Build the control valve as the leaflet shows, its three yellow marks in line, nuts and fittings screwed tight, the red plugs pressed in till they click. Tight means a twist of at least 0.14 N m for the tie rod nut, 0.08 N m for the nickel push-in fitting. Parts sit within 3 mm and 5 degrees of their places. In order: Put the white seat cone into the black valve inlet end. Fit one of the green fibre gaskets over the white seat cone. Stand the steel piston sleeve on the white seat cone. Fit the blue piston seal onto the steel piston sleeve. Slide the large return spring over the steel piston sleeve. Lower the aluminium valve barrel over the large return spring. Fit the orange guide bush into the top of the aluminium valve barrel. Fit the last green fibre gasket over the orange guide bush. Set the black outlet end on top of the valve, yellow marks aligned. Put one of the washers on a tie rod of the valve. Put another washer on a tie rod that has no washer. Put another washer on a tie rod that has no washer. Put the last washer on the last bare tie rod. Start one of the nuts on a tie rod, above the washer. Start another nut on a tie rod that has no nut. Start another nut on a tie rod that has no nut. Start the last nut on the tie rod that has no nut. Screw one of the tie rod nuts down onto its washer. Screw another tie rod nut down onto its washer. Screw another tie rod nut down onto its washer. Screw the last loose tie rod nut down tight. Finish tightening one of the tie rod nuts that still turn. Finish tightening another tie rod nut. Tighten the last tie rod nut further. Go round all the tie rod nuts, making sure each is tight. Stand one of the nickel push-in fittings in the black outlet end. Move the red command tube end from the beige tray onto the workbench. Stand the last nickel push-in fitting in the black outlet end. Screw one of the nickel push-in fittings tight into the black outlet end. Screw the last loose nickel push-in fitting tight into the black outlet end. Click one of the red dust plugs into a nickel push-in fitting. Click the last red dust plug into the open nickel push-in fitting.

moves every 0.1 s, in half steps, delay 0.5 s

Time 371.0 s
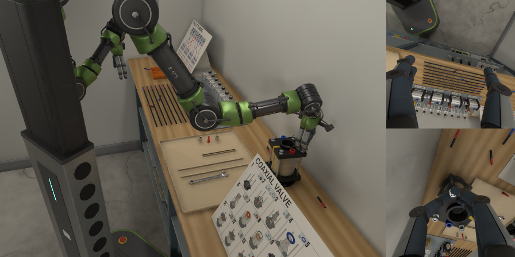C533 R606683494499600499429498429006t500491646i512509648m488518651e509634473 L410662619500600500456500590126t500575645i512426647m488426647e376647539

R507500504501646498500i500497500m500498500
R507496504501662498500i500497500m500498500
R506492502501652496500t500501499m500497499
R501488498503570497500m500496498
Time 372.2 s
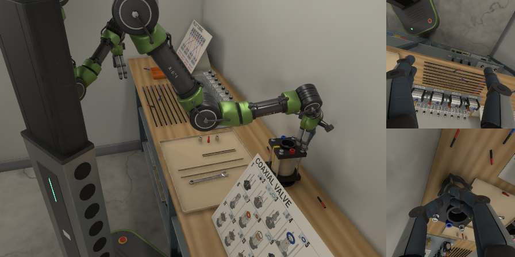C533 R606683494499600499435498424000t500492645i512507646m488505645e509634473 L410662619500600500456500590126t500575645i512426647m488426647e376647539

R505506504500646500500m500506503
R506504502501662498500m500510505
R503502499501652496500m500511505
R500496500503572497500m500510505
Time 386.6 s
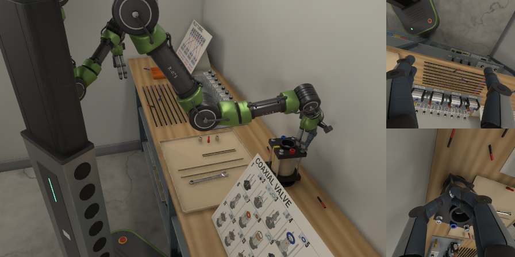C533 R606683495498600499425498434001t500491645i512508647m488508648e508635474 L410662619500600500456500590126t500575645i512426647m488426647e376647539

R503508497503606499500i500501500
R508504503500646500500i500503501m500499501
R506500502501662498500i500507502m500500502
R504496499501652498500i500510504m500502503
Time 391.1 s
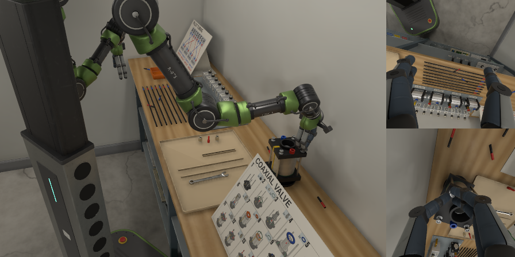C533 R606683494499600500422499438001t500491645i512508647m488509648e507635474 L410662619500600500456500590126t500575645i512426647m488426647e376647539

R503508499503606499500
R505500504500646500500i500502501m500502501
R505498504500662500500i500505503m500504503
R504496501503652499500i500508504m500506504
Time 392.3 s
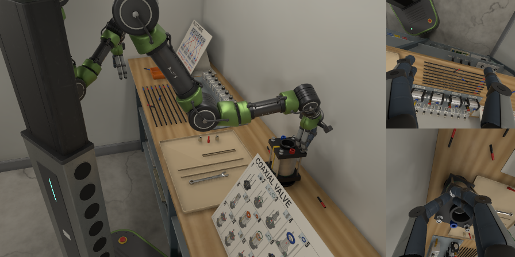C533 R606683495499600500425499434004t500491645i512511649m488512649e507635474 L410662619500600500456500590126t500575645i512426647m488426647e376647539

R503506499502606501500i500494499m500499500
R505500504500646500500i500494499m500499501
R504498506500662500500
R503494503503652497500i500499501m500499501
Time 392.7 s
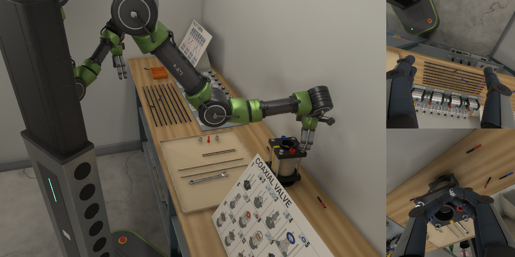C533 R605683495500600499492499400003t500491645i512512648m488510647e517629473 L409662619500600500456500590126t500575645i512426647m488426647e376647539

R497490501503570497500i500503502m500498500
R494484500503474497500i500508503m500496499
R494482506503396499500i500512503m500495497
R494484511503356499500i500504500m500500499
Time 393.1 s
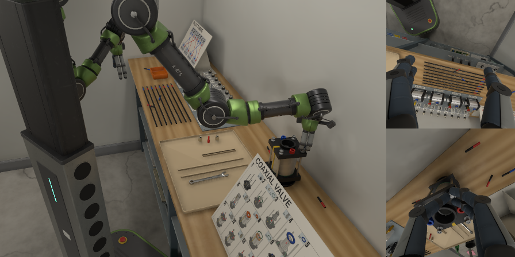C533 R605684494500600499475499403000t500491645i512506646m488508646e514631473 L409662619500600500456500590126t500575645i512426647m488426647e376647539

R493494508503340499500i500501498
R491506501505350498500i500497498
R492514497504432499500i500498499
R498516495503528499500
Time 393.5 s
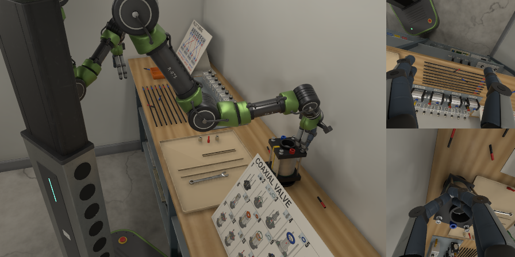C533 R606683494499600500425499434000t500491645i512505647m488508647e507635474 L410662619500600500456500590126t500575645i512426647m488426647e376647539

R503510499500606500500i500499501
R505500504500646500500i500499502
R505498504501662498500i500501503m500503502
R504496501503652497500i500503504m500505503
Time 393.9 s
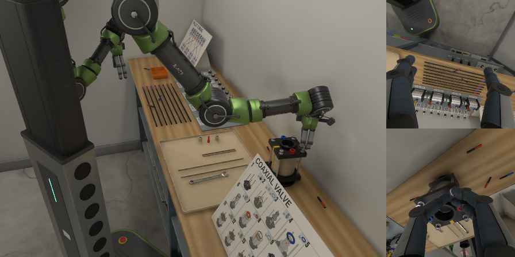C533 R605683495500600499492499400001t500491645i512510646m488507646e517629473 L409662619500600500456500590126t500575645i512426647m488426647e376647539

R498492499503570497500i500506503
R492486499503474497500i500508503m500504502
R492484506503396499500i500510501
R492484510503356499500i500509499m500499499
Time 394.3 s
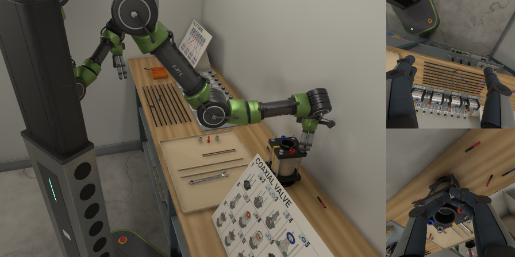C533 R606684495499600499465499406000t500491645i512506646m488506646e514631473 L409662619500600500456500590126t500575645i512426647m488426647e376647539

R496494507503340499500i500502497m500497498
R493508502504352499500i500496498
R495516496504432499500i500494499
R498516495503528499500i500495500
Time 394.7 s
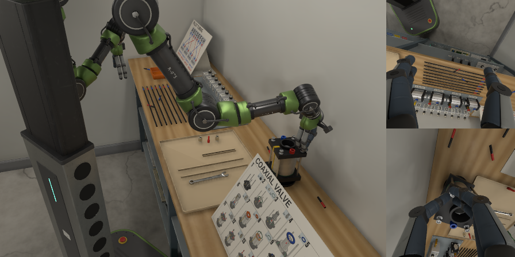C533 R606683494499600500425499434002t500491645i512508648m488511648e507635474 L410662619500600500456500590126t500575645i512426647m488426647e376647539

R503506499501606498500i500494500m500499500
R504500506500646500500i500493500
R505498504503662499500i500494500
R503496503503652497500i500496500m500501502
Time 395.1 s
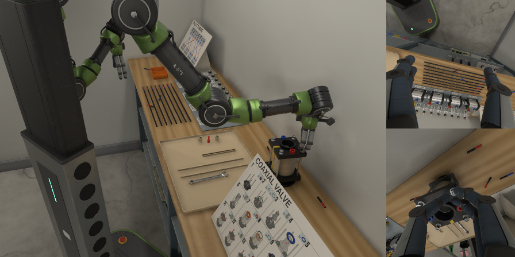C533 R605682495500600499483499402004t500491645i512514647m488509647e517629473 L409662619500600500456500590126t500575645i512426647m488426647e376647539

R497490501503570497500i500500501
R493486502503474497500i500505501m500499500
R494482506503396499500i500510501m500497499
R494484511503356499500i500505499m500499498
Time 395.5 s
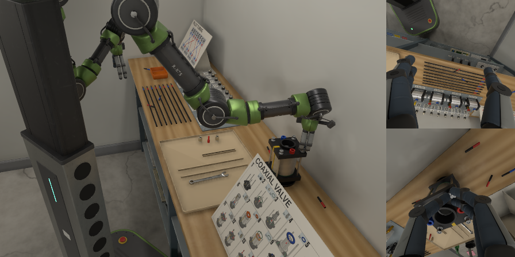C533 R606684494500600499465499406000t500491645i512507646m488508646e514631473 L409662619500600500456500590126t500575645i512426647m488426647e376647539

R492494510503340499500i500505499
R490506503503350499500i500500499
R492514497504432499500i500499500
R498516493503528499500i500498500
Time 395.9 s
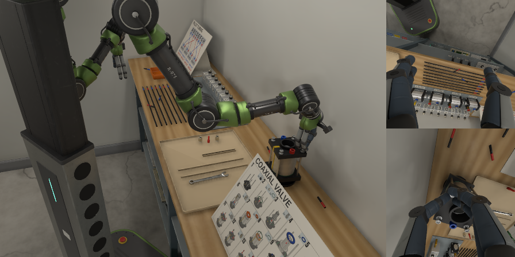C533 R606683494499600500425499434000t500491645i512504647m488509648e507635474 L410662619500600500456500590126t500575645i512426647m488426647e376647539

R503510499502606501500i500497501
R507500504500646500500i500497502m500500501
R504498501501662498500m500501502
R501498498503652497500i500502503m500502502
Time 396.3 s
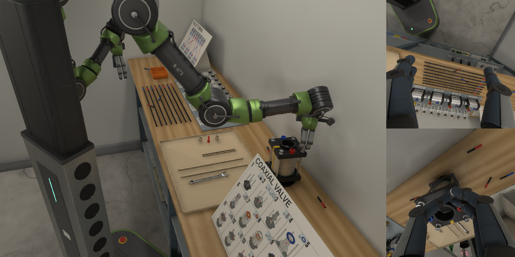C533 R605683496500600499493499400002t500491645i512511646m488508646e517629473 L409662619500600500456500590126t500575645i512426647m488426647e376647539

R497490501503572497500i500505503m500501502
R496484507503476497500i500509503
R492484506503396499500i500513502
R489490501503364499500i500509499m500499499
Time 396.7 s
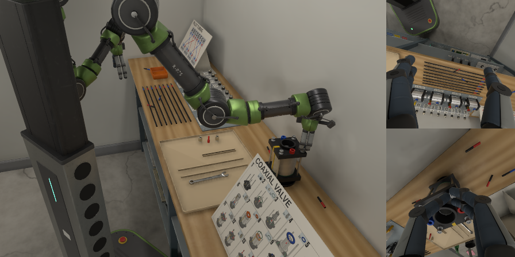C533 R606684495499600499466499406000t500491645i512506646m488508646e514631473 L409662619500600500456500590126t500575645i512426647m488426647e376647539

R492492499503390497500i500509498
R496494499503432497500i500498498m500499498
Ri500494499
Ri500492499
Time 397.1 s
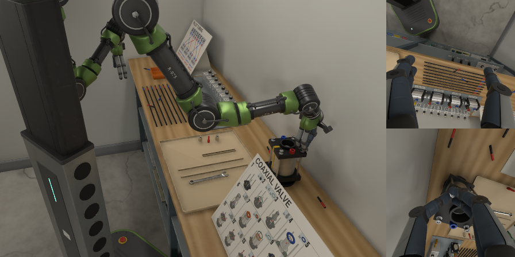C533 R606683494499600500425499434000t500491645i512507648m488509648e507635474 L410662619500600500456500590126t500575645i512426647m488426647e376647539

Ri500494500
hold
R496498499500492500500
R496506499499452502500
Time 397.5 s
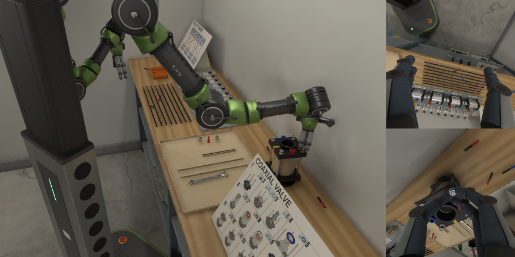C533 R605682495500600500475500403005t500491645i512517647m488508647e514631472 L409662619500600500456500590126t500575645i512426647m488426647e376647539

R494512498499420502500
R497516497499464502500
R499516497500540500500
R504508501500610500500
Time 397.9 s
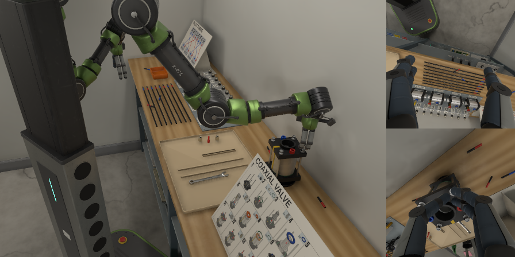C533 R605682495500600500480500402001t500491645i512509647m488508646e515630472 L409662619500600500456500590126t500575645i512426647m488426647e376647539

R506502506500646500500i500502501
R505498504501662498500t500501500i500504501m500501502
R504496501503650497500i500506502
R499490497504570495500i500507502m500499501
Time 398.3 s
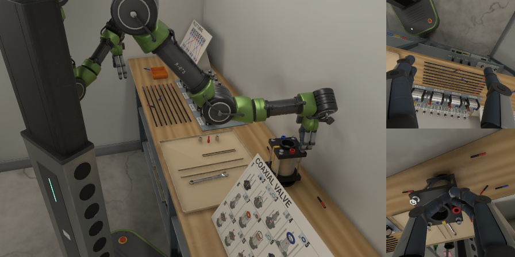C533 R605684495500600500506500400000t500491645i512508647m488508646e520627472 L409662619500600500456500590126t500575645i512426647m488426647e376647539

R496484499503474497500m500496500
R495482502501396496500i500503501m500494498
R497484508501356498500i500496499m500499498
R496496507503340499500
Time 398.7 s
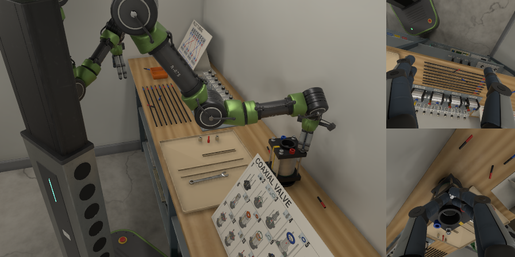C533 R606684494498600498446498416000t500491645i512507646m488509647e512633473 L409662619500600500456500590126t500575645i512426647m488426647e376647539

R492508504504350499500m500502500
R492516499504430499500
R495514496504528499500
R500512500502606501500m500502502
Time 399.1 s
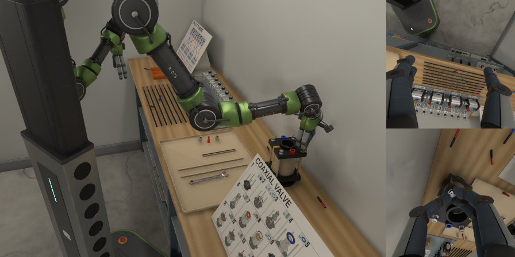C533 R606683494499600499435498424002t500491645i512513648m488507648e509634473 L409662619500600500456500590126t500575645i512426647m488426647e376647539

R504508506502646501500m500505504
R504504506502662501500m500507505
R504502501503652499500m500508505
R498498499503572497500m500509505
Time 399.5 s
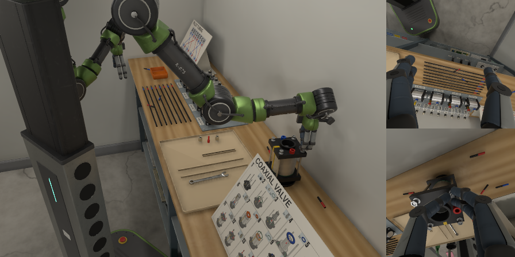C533 R605683495500600499504499400000t500491645i512509647m488507646e520627472 L410662619500600500456500590126t500575645i512426647m488426647e376647539

R494494498503476497500m500510504
R494492504501396498500m500509503
R497488508501356498500m500498498
R496496507503340499500m500494497
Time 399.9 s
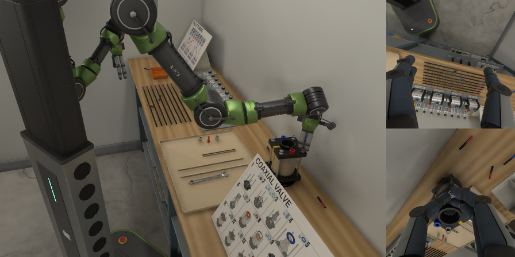C533 R606683494499600499455499411000t500491645i512508647m488506645e512633473 L409662619500600500456500590126t500575645i512426647m488426647e376647539

R491508501504350499500m500493497
R492514497504430499500
R495514496504526499500
R502508501503606499500m500498499
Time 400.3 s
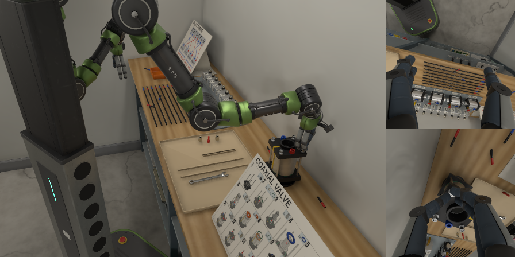C533 R606683494498600499435499424003t500491645i512508646m488515650e509634473 L409662619500600500456500590126t500575645i512426647m488426647e376647539

R505502504500648500500m500498499
R505498504500662500500t500499500i500503501m500497499
R504494499501652496500i500504502m500496499
R501490498503570497500i500505502
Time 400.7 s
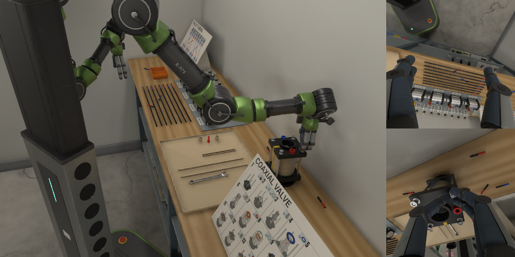C533 R605684495500600499504499400000t500491645i512508647m488509647e520627473 L410662619500600500456500590126t500575645i512426647m488426647e376647539

R496484499504476495500i500505503m500495500
R496482505503396497500i500504502
R497484508501356498500i500497499m500502501
R496496507503340499500i500496498
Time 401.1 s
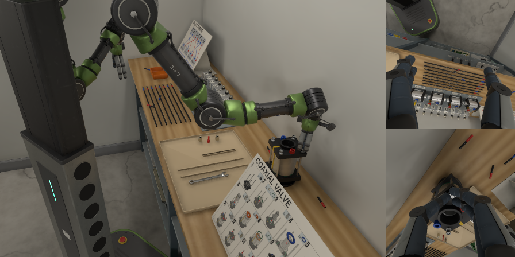C533 R606684494498600499446498416000t500491646i512507646m488509647e511633473 L409662619500600500456500590126t500575645i512426647m488426647e376647539

R493508502503350499500
R492516497504432499500m500502500
R496516494503528499500m500502500
R500512500502606501500m500505501
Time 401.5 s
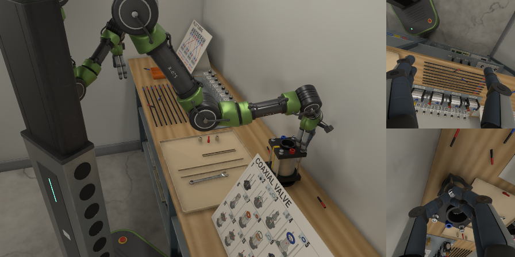C533 R606683494498600500435499424001t500490645i512512649m488505646e509634473 L409662619500600500456500590126t500575645i512426647m488426647e376647539

R504508506500646500500m500508503
R505504504502662501500m500512505
R504500501503652497500m500510505
R499496497503570497500m500507504
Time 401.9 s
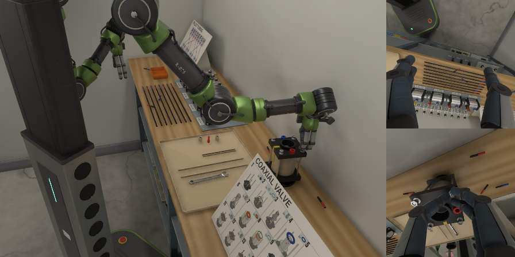C533 R605683495500600499504499400000t500490645i512508647m488506646e520627473 L409662619500600500456500590126t500575645i512426647m488426647e376647539

R496486499502474494500m500499501
R494482504501396496500m500495499
R495484509501356498500m500494498
R496496507503340499500
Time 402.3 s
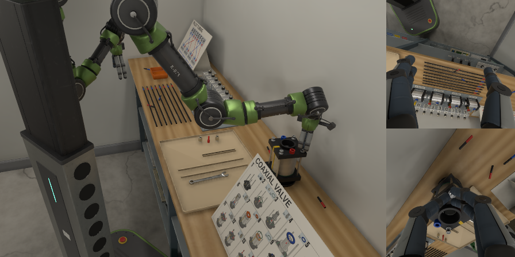C533 R606684494498600499446498416001t500490645i512508647m488508645e512633473 L409662619500600500456500590126t500575645i512426647m488426647e376647539

R493508502504350499500t500501500
R494516498504432499500
R498516495503528499500m500499500
R504512499500606500500m500499500
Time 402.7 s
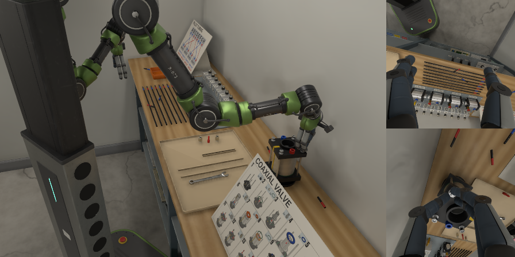C533 R606683494499600499435499424003t500490645i512508647m488513649e509634473 L410662619500600500456500590126t500575645i512426647m488426647e376647539

R507508504500646500500m500500501
R507500504501662498500
R504498499503652497500i500502501
R499492497503572497500t500499500m500497499
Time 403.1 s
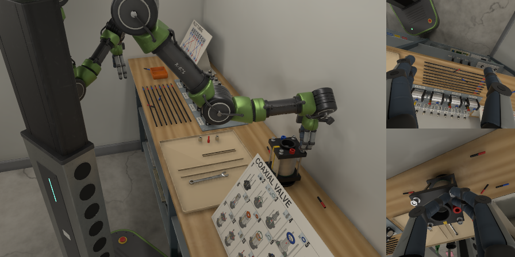C533 R605683495500600499505499400000t500491645i512508647m488508646e520627472 L409662619500600500456500590126t500575645i512426647m488426647e376647539

R494486498503476497500i500502501m500496499
R494484504501396496500m500495498
R497484509501356498500t500501500m500498499
R496496507503340499500t500501500i500499500m500501500
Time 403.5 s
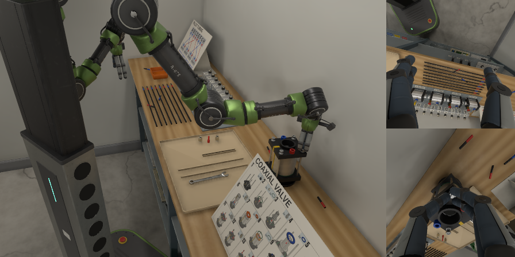C533 R606684494498600498446498416000t500491646i512508646m488509647e511633473 L409662619500600500456500590126t500575645i512426647m488426647e376647539

R493508502504350499500
R493516496504432499500m500502501
R498516495504528499500i500499499
R503512499502606501500m500504502
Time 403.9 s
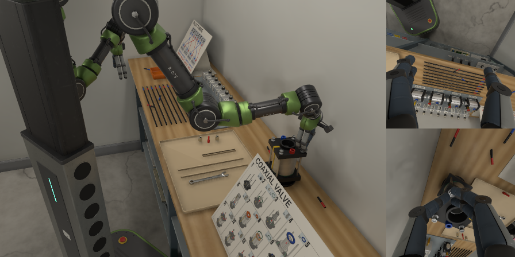C533 R605683494498600499435498424000t500490646i512509647m488506646e509634473 L409662619500600500456500590126t500575645i512426647m488426647e376647539

R506506506500646500500m500508504
R505504504500662500500m500512505
R503504497501652498500m500513505
R501496498503572497500m500512505
